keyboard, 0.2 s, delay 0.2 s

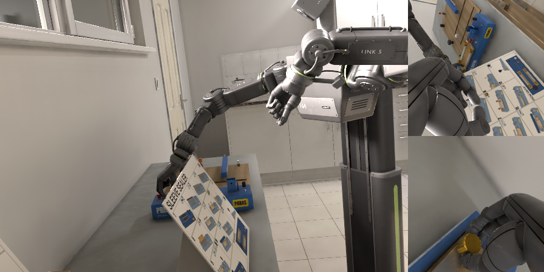R -185 451 1346, 1 100 0, -97 1 -24, 16, tips 10 24 104, 20 54 105, 4 52 105, -8 34 51, -18 33 46. L 162 167 920, -53 82 -22, 9 -21 -97, 0, tips 15 -31 91, 16 -48 92, 6 -37 62, -8 -34 56, -18 -33 50. Base. Camera 535, -2 18 98, 99 13 0

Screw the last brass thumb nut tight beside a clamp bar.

R> a1 q18 x2 thumb -4 -11 1 index 1 7 1 middle 0 5 1 L> s1
